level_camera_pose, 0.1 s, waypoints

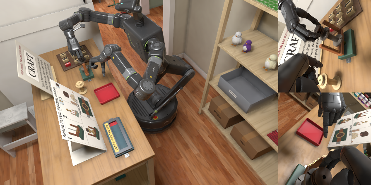R -483 860 1120, -1 100 0, 39 1 -92, 36, tips 16 21 124, 25 72 126, 7 73 125, -10 43 56, -22 42 51. L -348 876 975, -28 93 -24, 82 10 -56, 72, tips 15 12 123, 15 -106 124, 6 -44 74, -10 -40 66, -21 -39 60. Base. Camera 1852, -6 75 66, 100 8 0
R379715530499600500539501408036t500500500i500500500m500500500r500500500l500500500 L413719494472593476582510444072t500500500i500500500m500500500r500500500l500500500 B500500500

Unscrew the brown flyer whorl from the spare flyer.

R379715530500600500582500443021t498519495i498489498m499488497l501499501 Lm500500499r500499499l501500500
